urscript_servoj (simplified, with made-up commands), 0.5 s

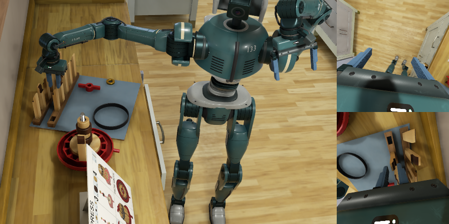R joints 99 116 -88 74 -97 98 -36, 140 -734 1095, 0 -1 -100, -12 -99 1, 24. L joints 153 3 -129 53 -45 111 -139, 459 126 1473, 18 29 -94, 20 -95 -26, 110. Torso joints 503. Base. Camera 1539 -312 2239, -74 4 -67, -1 100 7
right: servoj([1.7340, 2.0210, -1.5375, 1.2866, -1.6958, 1.7156, -0.6214])
right: rq_move(199)
left: servoj([2.6753, 0.0575, -2.2497, 0.9337, -0.7931, 1.9362, -2.4187])
left: rq_move(0)
set_torso([0.503])
set_base([0.000, 0.000, 0.0000])

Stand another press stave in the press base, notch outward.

right: servoj([1.7362, 2.0328, -1.6324, 1.2923, -1.6697, 1.6255, -0.6168])
set_base([0.000, 0.000, -0.0001])
